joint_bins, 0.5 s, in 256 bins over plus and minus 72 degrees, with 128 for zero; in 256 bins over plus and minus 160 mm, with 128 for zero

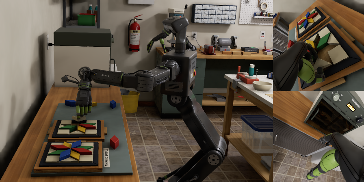R joints 147 91 -84 131 -65 104 -146, 249 -320 261, -1 0 -100, 97 26 -1, 96, tips 15 -12 123, 21 106 124, 4 106 125, -13 107 122, -28 104 102. L joints 88 86 -85 82 52 -101 106, 354 685 53, 6 4 -100, 41 -91 -1, 16, tips 17 -25 106, 18 -68 108, 6 -44 67, -10 -41 59, -22 -41 54. Torso joints 418. Base. Camera -382 2107 615, 29 -92 -25, -95 -31 4

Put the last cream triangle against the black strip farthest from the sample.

128 128 128 128 128 128 128 255 128 128 128 128 128 128 128 128 128 128 128 128 128 128 128 126 127 128 127 128 127 133 33 128 128 128 128 128 128 128 128 128 128 128 128 128 128 128 128 128 128 128
